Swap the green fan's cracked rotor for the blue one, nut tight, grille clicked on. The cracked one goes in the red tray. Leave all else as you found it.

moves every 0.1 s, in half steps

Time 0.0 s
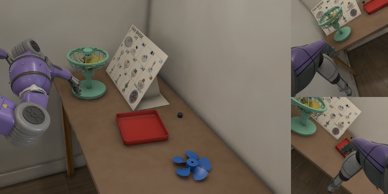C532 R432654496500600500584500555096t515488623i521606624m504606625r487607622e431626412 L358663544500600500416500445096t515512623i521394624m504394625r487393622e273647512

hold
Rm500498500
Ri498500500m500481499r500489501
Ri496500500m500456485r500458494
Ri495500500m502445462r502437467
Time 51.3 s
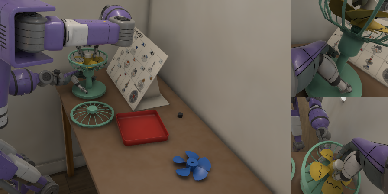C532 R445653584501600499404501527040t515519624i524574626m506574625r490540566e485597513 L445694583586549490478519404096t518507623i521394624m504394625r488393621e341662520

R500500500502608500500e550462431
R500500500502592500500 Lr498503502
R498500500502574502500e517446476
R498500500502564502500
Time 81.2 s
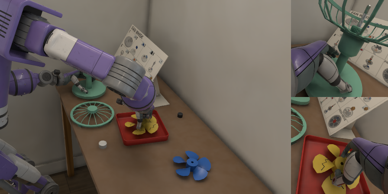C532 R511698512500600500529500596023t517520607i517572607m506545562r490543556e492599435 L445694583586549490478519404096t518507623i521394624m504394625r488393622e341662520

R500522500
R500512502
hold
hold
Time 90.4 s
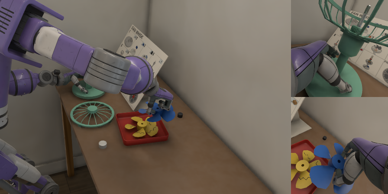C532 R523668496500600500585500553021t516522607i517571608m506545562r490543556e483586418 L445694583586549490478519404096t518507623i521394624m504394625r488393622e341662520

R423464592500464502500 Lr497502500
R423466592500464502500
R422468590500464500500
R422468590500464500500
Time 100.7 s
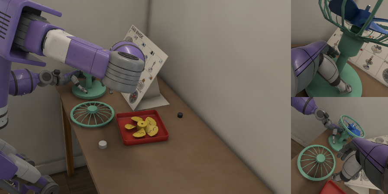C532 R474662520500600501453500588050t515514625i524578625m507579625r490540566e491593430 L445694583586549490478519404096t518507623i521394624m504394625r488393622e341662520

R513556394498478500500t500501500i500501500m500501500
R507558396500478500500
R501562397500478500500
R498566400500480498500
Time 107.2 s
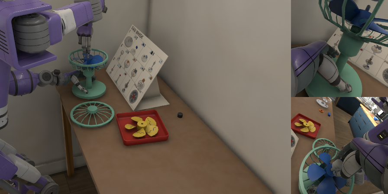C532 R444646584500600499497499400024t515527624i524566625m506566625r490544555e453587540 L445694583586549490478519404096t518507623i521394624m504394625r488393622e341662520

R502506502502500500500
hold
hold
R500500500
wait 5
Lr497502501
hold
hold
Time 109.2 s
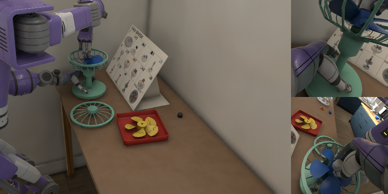C532 R444653584500600500497500400024t515527624i524566625m506566625r490544555e452592540 L445694583586549490478519404096t518506623i521394624m504394625r487393621e341662520

hold
hold
hold
Lr498503501
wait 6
Rt502516496i497490498m500492497
hold
R500504500500506500500t503519495i497489497m500490497
R500504500500540500500t503523493i498487496m500489496
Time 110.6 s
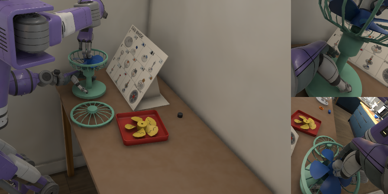C532 R444653584500600500491500400024t516527624i523566625m506565625r490544555e452592540 L445694583586549490478519404096t518506623i521394624m504394625r487393621e341662520

R500504500502582500500t503522493i498488496m500490496
R500504500502604500500t502521493
R500504500500608502500t501520494i499489497m500491497e576510458
R500504502500610502500t501521494 Lr499503502
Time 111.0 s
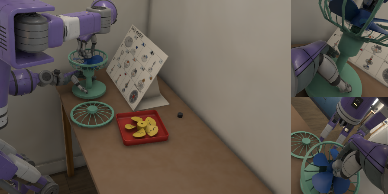C532 R444653584501600500426501432024t515527624i523565625m506565625r490544555e463595534 L445694583586549490478519404096t518506623i521394624m504394625r487393621e341662520

R500504502500608502500t502524492i498488496m500490496
R500504500500610502500t502523493i498488496m500490496e594508417
R500504502500610502500t502522493m500491496
R500504502500612502500t502523493e576492411 Lr498503500
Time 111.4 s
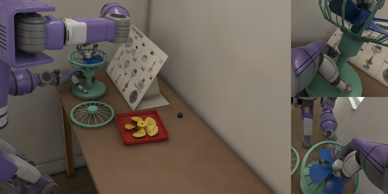C532 R444653584501600500400501507023t515526624i524565625m506565624r490544555e482596518 L445694583586549490478519404096t518506623i521394624m504394625r488393622e341662520

R502504502502612502500
R500504502502598502500e546468434
R500504502500586502500t502524492e529450458
R502504502500580502500
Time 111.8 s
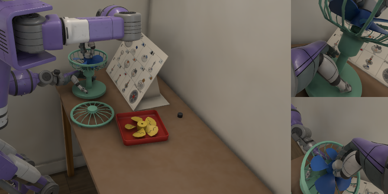C532 R444653584501600500423501564023t515526624i524565625m506565624r490544555e492589505 L445694583586549490478519404096t518506623i521394624m504394625r488393622e341662520

R502504500500572502500t502525492m500490497
R500504500500568502500t502526491i498487496e504474491
R498504500500566502500t502525492e506516488
R500504500500574500500t503524492i498488496
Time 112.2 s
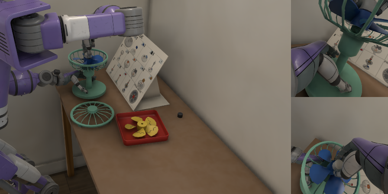C532 R444653584500600499471501596023t514527624i524565625m507566625r490544555e493584502 L445694583586549490478519404096t518506623i521394624m504394625r487393622e341662520

R500504500500582500500t503523493i498489497m499490496
R500504502502590500500t503521494
R500504502502602500500t503520494i498490497m500491497
R500504502500608500500m500492497e459530563
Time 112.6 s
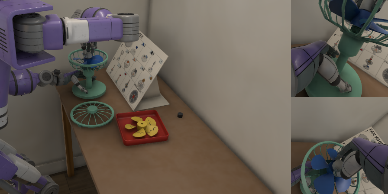C532 R444653584500600500538500592023t514527624i524565625m506565625r490544555e490591508 L445694583586549490478519404096t518506623i521394624m504394625r487393622e341662520

R500504502500608500500t503519495i498491497
R500504502500610498500e437528574
R500504502500610498500e432524571
R500504500500610498500t504521494e430494570
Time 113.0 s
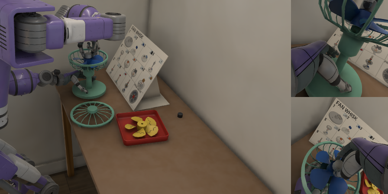C532 R444654584499600500593501537024t514526624i524565625m506565624r490544555e478596523 L445694583586549490478519404096t518506623i521394624m504394625r488393622e341662520

R500504500500608500500e431468565
R502504500500612498500t504523493i498489497m500491497e431484555
R502504500500610498500t504525492m500490496e436506543
R500504502500592500500i498488496e449502530
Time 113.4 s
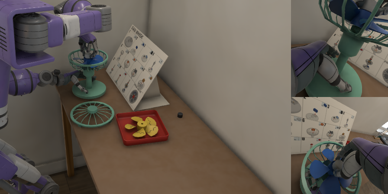C532 R445654584500600501592500460023t514527624i523565625m506565624r490544555e464593534 L445694583586549490478519404096t518506623i521394624m504394625r488393622e341662520

R500502500500552500500
hold
Rt504524492
hold
hold
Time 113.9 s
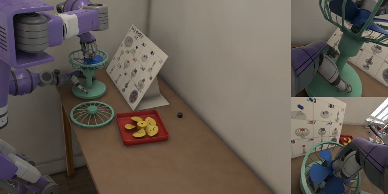C532 R444654584500600501585500447023t515527624i524565625m506566624r490544555e461593536 L445694583586549490478519404096t518506623i521394624m504394625r488393622e341662520

hold
Rt504525492m500489496
Lt493501499
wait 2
Rt504523493i498488497m499490497
Lr498502501
hold
Rt503521494i498489497m500491497
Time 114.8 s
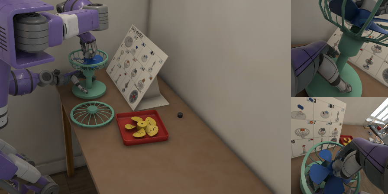C532 R444653584500600501585500447023t515527624i524565625m506565625r490544555e461593536 L445694583586549490478519404096t518506623i521394624m504394625r488393622e341662520

Rt503519495i498490497m500492497
Rt501509498i499495499m500496499
R500500502t500501500i501500500m499500500
Rt500499500i500501500m500501500
R500500502498498500500t500499500i500502500m500502500
R500500502498490500500t500498500i499502500m501502500
R500500500500480500500t500497500i500503500m500503500
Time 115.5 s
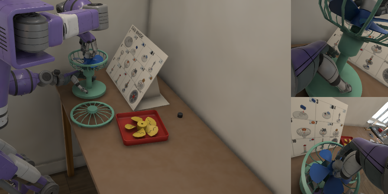C532 R444653584500600500588500452029t515524625i523568626m506568625r490544555e461592536 L445694583586549490478519404096t518506623i521394624m504394625r488393622e341662520

R502502500500452500500t500494500i500507500m500507500r500498504
R502500502500416500500i500506500m500506500r500497506
R500500502500394500500t500497500r500498507
R500500500500384500500r500499506
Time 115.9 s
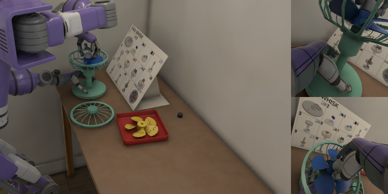C532 R444653584500600500599500514041t515519625i524574626m506575625r490541562e469588531 L445694583586549490478519404096t518506623i521394624m504394625r488393622e341662520

R500500500500386502500r500499505
R500500500500386502500
R500500500500384500500e567476427 Lr498502500
R500500500500386500500
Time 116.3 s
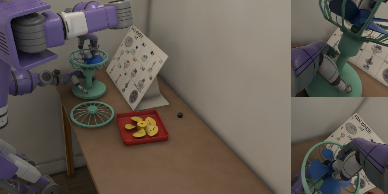C532 R444653584501600500554500584041t515519625i523575626m506575625r490540566e483583518 L445694583586549490478519404096t518506623i521394624m504394625r488393621e341662520

R500500500500388502500e549476429
R502502500498394502500
R502500502498404502500
R503498503500426502500e505466485
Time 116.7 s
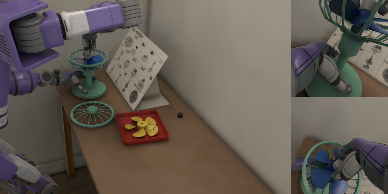C532 R444654584501600499482501598041t515519625i523575626m506575625r490540566e491577506 L445694583586549490478519404096t518507623i521394624m504394625r488393621e341662520

R503500503500442502500 Lr498502501
R503500503500448502500
R503500503500448500500e502512500
R503500503500442500500e512560491
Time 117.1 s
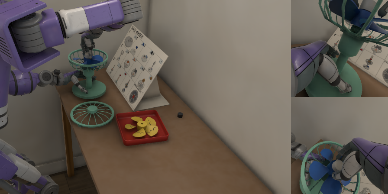C532 R444653584501600500445501584041t515519625i523575626m506575625r490540566e491574506 L445694583586549490478519404096t518507623i521394624m504394625r488393622e341662520

R500502502500440500500e514594489
R500500500500438502500e503598497
R500500500500428500500e487586515
R502502500500408498500
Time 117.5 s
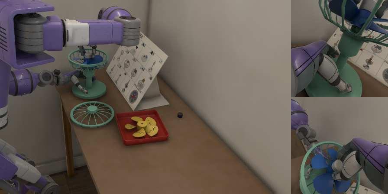C532 R444653584500600500412501547041t515519625i523575626m506575625r490540566e491593506 L445694583586549490478519404096t518506623i521394624m504394625r488393621e341662520

R502504500500392500500
R500500502500386500500
R498500502500384500500e415496595 Lr498502501
R500500502500382498500
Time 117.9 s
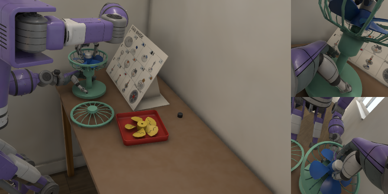C532 R444653584499600500406499465041t515519625i523575626m506575625r490540566e478598523 L445694583586549490478519404096t518507623i521394624m504394625r488393622e341662520

R502500502501384496500
R502502500501386496500
R502500502499384496500e408478554
R503500503499382496500
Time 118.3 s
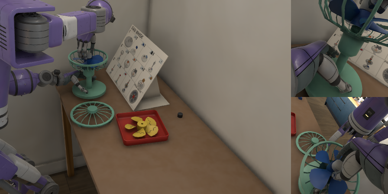C532 R444654584498600500465499406041t515519625i523575626m506575625r490540566e458595537 L445694583586549490478519404096t518507623i521394624m504394625r488393622e341662520

R503498503501406496500
R504498501501452496500
hold
hold
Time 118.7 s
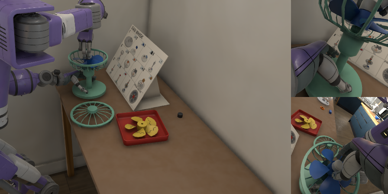C532 R444653584499600500497500400041t515519625i523575626m506575625r490540566e453593540 L445694583586549490478519404096t518507623i521394624m504394625r488393622e341662520

Lr497502500
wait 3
R500502502
hold
hold
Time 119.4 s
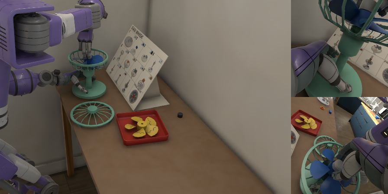C532 R445653584500600500496500400041t515519625i523575626m506575625r490540566e453593540 L445694583586549490478519404096t518506624i521394624m504394625r487393622e341662520

hold
Lr498502501
Lt492501500
hold
Lt492501499
Lt492501499
Rt500505500i500495500m500496500
Rt500506500i500494500m500491500
R500502500500502500500t500506500i500494500m500495500
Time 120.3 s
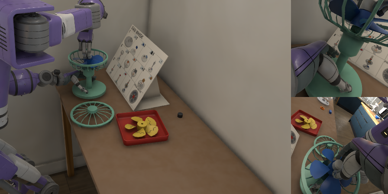C532 R445653584500600500496500400033t515522625i523571626m506571625r490540566e453593540 L445694583586549490478519404096t518506623i521394624m504394625r487393622e341662520

Rt500505500i500494500m500495500
R500500502500502500500i500497500m500499500
Rt502521494i499490497m500490497r500501498
R500500500500502500500t504537484i498481493m499482492r500500497 Lt493501499
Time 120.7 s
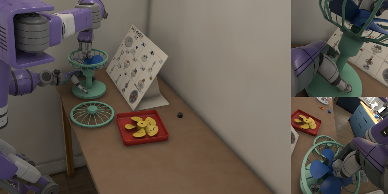C532 R445653584500600500495500400024t515527624i524566625m506566625r490540565e453593540 L445694583586549490478519404096t518506624i521394624m504394625r488393622e341662520

Rt505539481i497480492m499480490r500500497
R502500500500514500500t504534485i497483494m499484492r500500497
R500500500500552500500t503530488i497485495m500486494r500500497e513502495
R500500500500586500500t503527490i498487496m501488495r500500497
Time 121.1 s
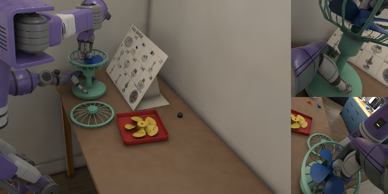C532 R445654584500600500469501405023t515528624i523566625m505565624r490540561e454594539 L445694583586549490478519404096t518507623i521394624m504394625r488393622e341662520

R500500500500602500500t502522492i499489496m501490496r500500497 Lr497501501
R500500500500606500500t501519494i499491497m500492497r500501497e579512453
R500500500500606502500t501516495i499493498m500493498
R500500500500610502500r500501498e596510425
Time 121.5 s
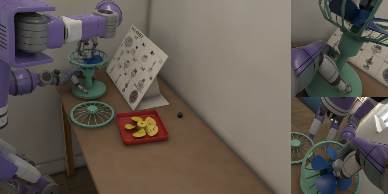C532 R445654584501600500411501455024t515527624i524566625m506566625r490541558e469596530 L445694583586549490478519404096t518507623i521394624m504394625r488393622e341662520

R500500500500610502500t501517495i498492498m500492497r500501499
R500500500500608502500t502521493i498489497m500490496r500501499e581502414
R500500502500608502500t503527490i498486496m499487495r500501499
R500500502500602500500t503531488i498485495m499485494r500501499
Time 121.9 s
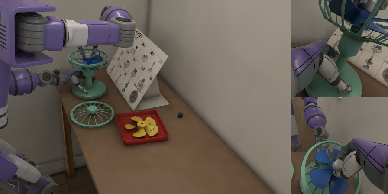C532 R445654584501600500405501532023t515528624i524566625m506566625r490542556e486597512 L445694583586549490478519404096t518506623i521394624m504394625r487393622e341662520

R500500502500596500500i498485495e542460441
R500500502500588502500t503530488m500486494 Lr498502500
R500500502500580502500t503528489i498486495m500487494e515442478
R500500502500572502500t502526491i498487496m500488495e505438493
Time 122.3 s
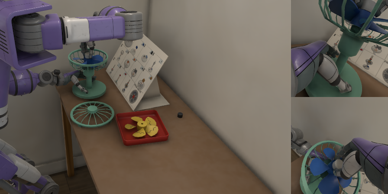C532 R445654584501600499442501581023t515528624i524566625m505566625r490543556e493587503 L445694583586549490478519404096t518506623i521394624m504394625r487393621e341662520

R500500500500566500500t502523492i498489497m500489496
R498500500500568500500t502521493i498490497m500491496 Lr498503500
R498502502500576500500t502519494i498491497
R500500502500586500500t502517495i498492498m501492497
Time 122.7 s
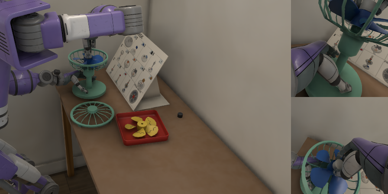C532 R444654584500600499491501600023t515528624i524566625m505566624r490543556e493583503 L445694583586549490478519404096t518506623i521394624m504394625r487393621e341661521

R501500504500594500500t502518495i498491498e481526535
R501500504500602500500t503522493i498489497m500489496 Lr498503501
R501500504502610500500t503525491i498488496m499488495e454524568
R503500503500610500500t503526491i498488496 Lr498503502
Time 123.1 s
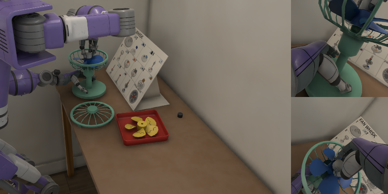C532 R444654584499600500562500579023t515527624i523565625m506565624r490543556e486588513 L445694583586549490478519404096t518506623i521394624m504394625r487393621e341662520

R502500502500610498500t504528490i498487496m500488495e437526572
R502500502498612498500t504529489m500488495
R502500502498610498500e430506563
R502500502498610498500t504527490i498488496e430496559
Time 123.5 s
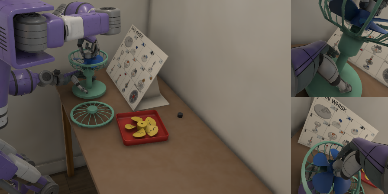C532 R444654584499600501599501510023t515527624i523565625m506565624r490543556e473593527 L445694583586549490478519404096t518506623i521394624m504394625r487393622e341662520

R502500502498610498500t504526491i498489496m500489496e433508548
R502500500498610500500t504524492i499490497m500490496e439504539
R502500500498578500500t504523492e459494526
R502500500498536500500t503522493i499491497m500491496
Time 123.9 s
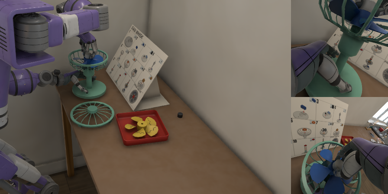C532 R445654584500600501586500448023t514527624i524565625m506566624r490543556e461593536 L445694583586549490478519404096t518506623i521394624m504394625r488393622e341662520

R502498500498508500500t504521494m500491497
hold
R500500500t504522493
hold
Rt504523493i498490497m500490496
Rt504526491i498488496m500488495
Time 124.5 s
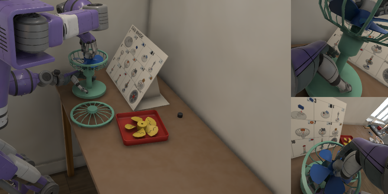C532 R445654584500600501585500447023t514527624i524566625m506566625r490543556e461593536 L445694583586549490478519404096t518506623i521394624m504394625r488393622e341662520

hold
Rt505527490i498487496
Rm500487495
Lr498503500
hold
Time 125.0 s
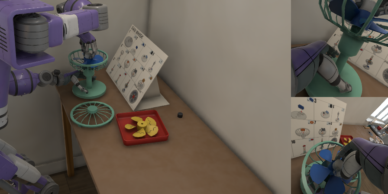C532 R444654584500600501585500447023t515528624i523566625m506566625r490543556e461593536 L445694583586549490478519404096t518506623i521394624m504394625r488393622e341662520

Rt503523493i498489497m500489496
Rt501510498i499495499m500495499 Lr498503501
R502498500t500499500i500501500m500501500
hold
R500500500498498500500t500499500i500502500m500502500
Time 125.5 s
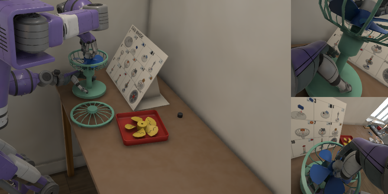C532 R445654584500600500585500447027t515525624i523567625m505567625r490543556e461593536 L445694583586549490478519404096t518506623i521394624m504394625r488393621e341662520

R500500500498488500500t500499500i500502500m500502500
R500500500500474500500t500496500i500504500m500505500
R500502500500444502500t500494500i500506500m500506500r500498505e531494483
R500500500500412500500t500495500r500499505
